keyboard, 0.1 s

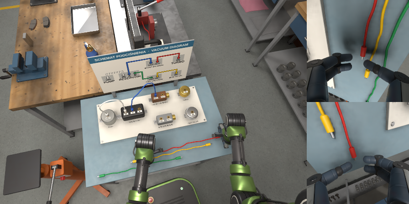R 395 1040 259, 6 96 28, -9 -27 96, 23, tips 0 -21 130, 12 19 131, -12 19 130. L -45 1041 158, -15 96 25, 22 28 -93, 23, tips 0 21 130, 12 -20 131, -12 -20 130. Base. Camera 1075, 0 91 41, 100 0 0

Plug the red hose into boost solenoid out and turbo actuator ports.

R> a6 f8 s2 k2 q2 x1 L> d6 f8 w1 k2
